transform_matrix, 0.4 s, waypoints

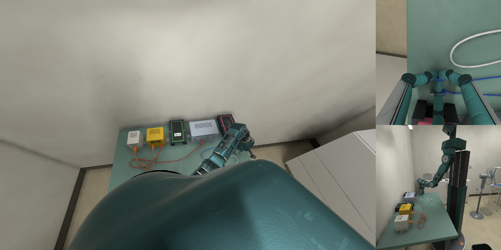R 130 -482 15, 0 0 -100, 77 64 0, 7, tips 0 -11 151, 8 5 151, -13 8 152. Base. Head -38 57. Camera 85 -43 783, 43 -33 -84, -61 -79 0
matrix: -0.640 0.768 0.000 0.130 0.768 0.640 0.005 -0.482 0.003 0.003 -1.000 0.015; gripper: 0.007; thumb: 0.000 -0.011 0.151; index: 0.008 0.005 0.151; middle: -0.013 0.008 0.152
base: 0.000 0.000 0.000
head: -0.662 0.995

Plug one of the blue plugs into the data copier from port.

matrix: -0.654 0.757 0.000 0.127 0.757 0.654 0.005 -0.482 0.004 0.003 -1.000 0.019; gripper: 0.000; thumb: 0.000 -0.008 0.150; index: 0.002 0.001 0.148; middle: -0.004 0.002 0.148
